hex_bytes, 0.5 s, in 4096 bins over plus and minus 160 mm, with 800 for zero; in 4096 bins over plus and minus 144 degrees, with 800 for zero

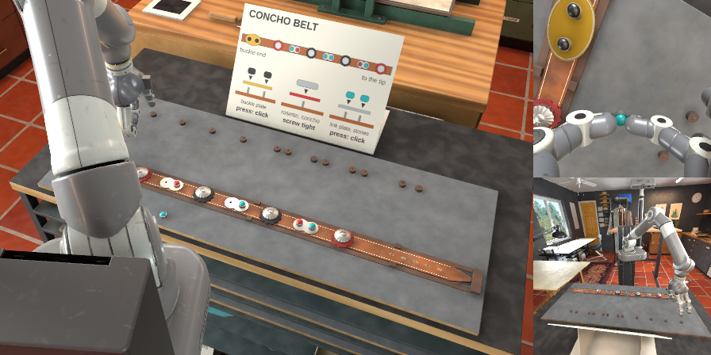R -330 884 1016, 0 100 1, -1 -1 100, 8, tips 0 -18 158, 30 98 175, 0 13 160, -30 99 175. Base. Camera 958, 0 73 69, 100 -1 0

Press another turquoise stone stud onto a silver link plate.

41228C84D7FF8018DCFFF8008008008007F18068008008008007E380D800800800
